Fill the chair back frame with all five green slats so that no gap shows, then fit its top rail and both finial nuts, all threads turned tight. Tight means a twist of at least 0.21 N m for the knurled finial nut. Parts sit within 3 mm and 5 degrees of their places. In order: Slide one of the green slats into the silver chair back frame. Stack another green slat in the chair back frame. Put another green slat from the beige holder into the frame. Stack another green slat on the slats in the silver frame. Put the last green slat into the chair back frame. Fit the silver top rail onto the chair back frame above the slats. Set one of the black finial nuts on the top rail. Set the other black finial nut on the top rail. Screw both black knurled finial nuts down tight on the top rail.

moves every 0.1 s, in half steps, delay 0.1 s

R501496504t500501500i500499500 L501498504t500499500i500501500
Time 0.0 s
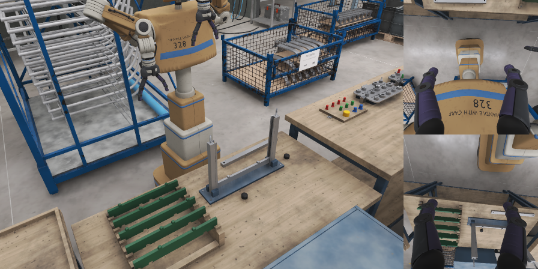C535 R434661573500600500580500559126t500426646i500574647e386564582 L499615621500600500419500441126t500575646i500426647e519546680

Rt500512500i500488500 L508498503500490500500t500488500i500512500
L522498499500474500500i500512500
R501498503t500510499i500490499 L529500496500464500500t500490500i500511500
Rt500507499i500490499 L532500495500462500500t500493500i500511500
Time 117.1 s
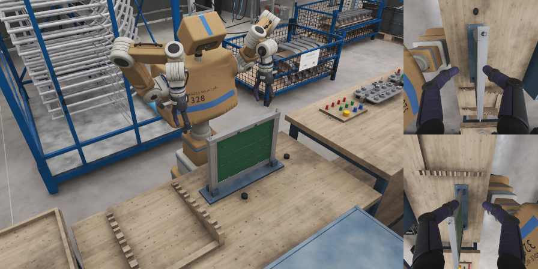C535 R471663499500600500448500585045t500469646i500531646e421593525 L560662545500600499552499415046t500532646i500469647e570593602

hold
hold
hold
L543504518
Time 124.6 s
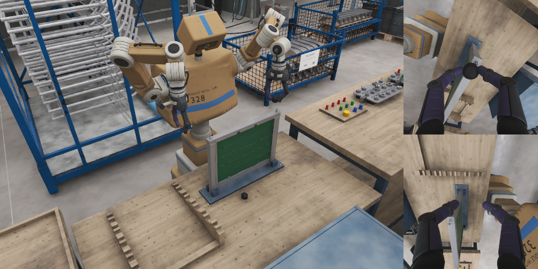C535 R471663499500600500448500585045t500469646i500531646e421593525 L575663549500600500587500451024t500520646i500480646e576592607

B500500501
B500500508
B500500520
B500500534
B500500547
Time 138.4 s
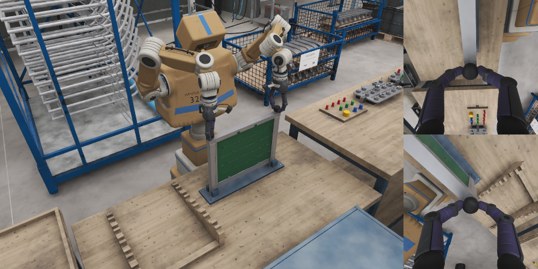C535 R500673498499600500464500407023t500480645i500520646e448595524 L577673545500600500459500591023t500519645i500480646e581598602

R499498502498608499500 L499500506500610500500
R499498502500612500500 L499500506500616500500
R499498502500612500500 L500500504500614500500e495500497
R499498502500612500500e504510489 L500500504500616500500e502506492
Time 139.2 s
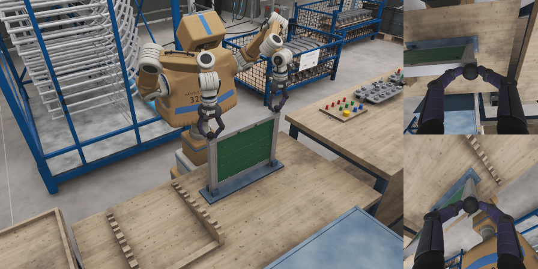C535 R500673498500600500410500543023t500480645i500520646e448598520 L577673546500600500596500529023t500519645i500480646e580596604

R498498503500612500500e504502500 L501498503500614500500e498502496
R498498503500612500500e503502499 L501498503500616500500e501506491
R498498503500612500500e504502500 L499500502500616500500e501506491
R498498503500612500500e505502499 L499498502500614500500
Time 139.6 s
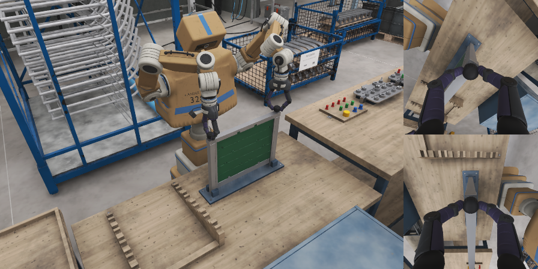C535 R500673498500600500471500596023t500480645i500520646e448598520 L578673546499600500584501446023t500520645i500480646e580596604

R498498503500612500500e505502499 L499498502498614499500e497502493
R498498503500612500500e505502499 L498498503498616499500e503508490
R500498504500610500500e505504499 L498498503500614500500e501506491
R500498504500614500500e507502500 L496498502500616500500
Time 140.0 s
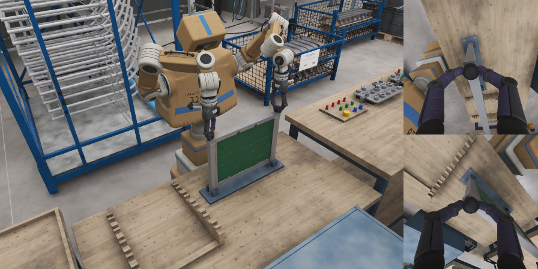C535 R500673498500600500552500585023t500480645i500519646e447598520 L578673546499600500515500401023t500520645i500480646e580596604

R498498503500610500500e507502500 L496498502498612499500e495502492
R498498503500610500500e507504500 L498498503498614499500e501508491
R500498504500612500500e507504500 L498498503500616500500
R500496504500612500500e507502500 L496498502500614500500e495502492
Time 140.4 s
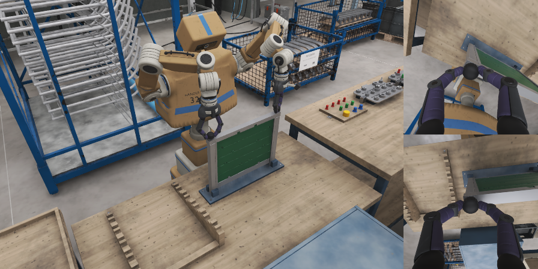C535 R500673498500600500598500519023t500480645i500519646e448598520 L578673545500600500435500424023t500520645i500480646e579596604

R500496504500612500500e505502499 L495498504500614500500e503506490
R500498504500610500500e505502499 L497498505500614500500e502506492
R500498504500610500500e505502499 L497498505500614500500
R501496503500604500500 L497498505500606500500
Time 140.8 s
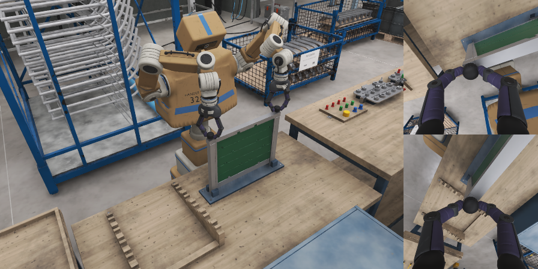C535 R500673498500600500580500440023t500480645i500519646e448598520 L577673545500600500400500500023t500520645i500480646e579596604

R501496503500564500500e507506497 L497498505500566500500
R500498504500524500500
hold
hold
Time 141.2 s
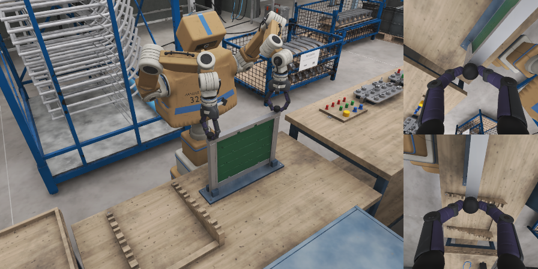C535 R500673498500600500560500420023t500480645i500519646e448599520 L577673545500600500404500529023t500520645i500480646e577595604

R500496504498498499500t500513496i500481493 Lt500487495i500520493
R500496504498496499500t500504499i500493498 L500498504500496500500t500495499i500507498
R501498503500494500500t500499500i500501500 L500498504500492500500t500501500i500499500
R501498503500486500500t500497500i500503500 L500498504500486500500t500503500i500497500
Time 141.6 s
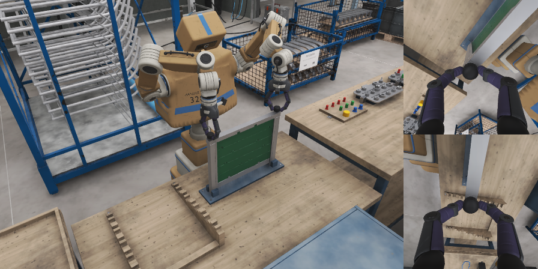C535 R500673498500600500562500421025t500479646i500521646e448598520 L577673545500600500404500526026t500520646i500478646e577595604

R501498503500450500500t500496500i500504500 L500498504500450500500t500504500i500497500
R499498502500412500500 L500498504500410500500
R498498503500392500500t500499500i500503500 L499498502500392500500t500503500i500498500
R498498503500386500500t500499500i500502500 L499498502500386500500
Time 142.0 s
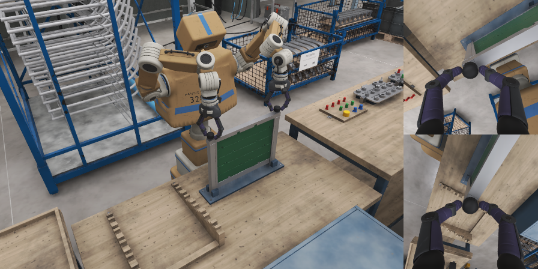C535 R500673498500600500594500465033t500475646i500524646e448597521 L577673545500600500404500472033t500525646i500475647e580597603

R498498503500386500500t500499500i500502500e506498506 L498498503500386500500t500502500i500499500e509514489
R499496502500390500500e507504500 L498498503500390500500i500499500e500504496
R499496502500388500500t500499500 L498498503500388500500
R499498502500390500500e506502501 L499498502501390498500e497504493
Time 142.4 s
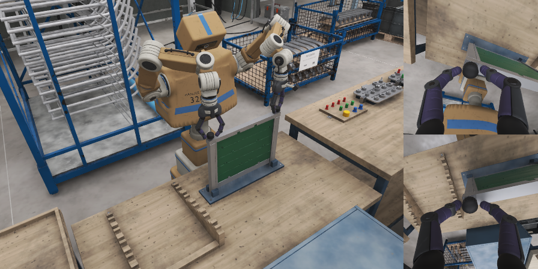C535 R500673498500600500588500548035t500474646i500526647e448596523 L577673545499600500458500409036t500526646i500474647e582599602

R498498503500390500500e505506496 L499498502501390498500e493498496
R496498502500388500500e505504496 L499498502500388500500e494498499
R497498501498390499500e505502499 L498498503500390500500
R499498502498388499500e505504499 L498498503500388500500e499502495
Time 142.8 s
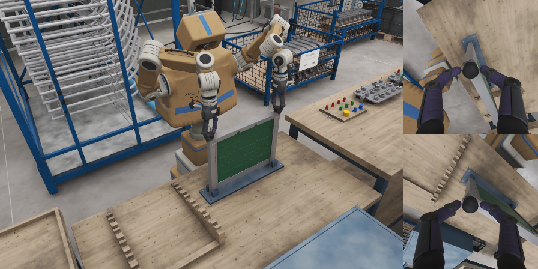C535 R500673498500600500524500597036t500473646i500526647e447596522 L577673545500600500539500408036t500526646i500474647e581599602

R501496503499388502500e508504498 L498498503500388500500e495498497
R498496503499388502500 L498496503500388500500
R498498503500386500500e504500500 L501498503500386500500e499504495
R498498503500388500500e502504497 L501498503500386500500e494500499
